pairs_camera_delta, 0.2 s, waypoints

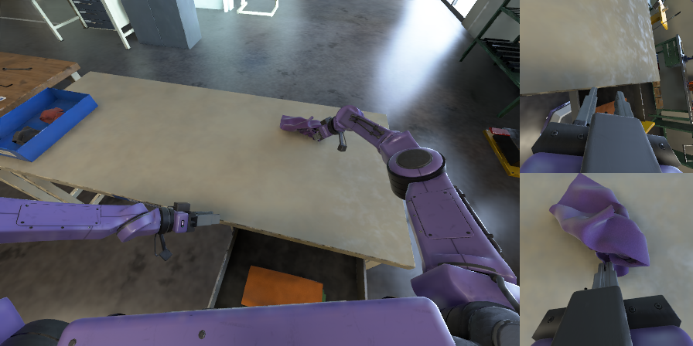R 256 -163 886, -26 12 96, 86 -41 29, 2. L -147 137 610, 75 9 66, 66 3 -75, 34. Base. Head -3 54. Camera 1475, 0 -58 -81

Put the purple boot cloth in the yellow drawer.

R: position x=+6 y=-15 z=-51 rotation rx=-2.5 ry=+0.3 rz=-2.1 grip=-2 | L: position x=+0 y=-4 z=-8 rotation rx=+4.0 ry=+1.2 rz=+3.4 | base forward=+0 left=+0 turn_left=+0.0
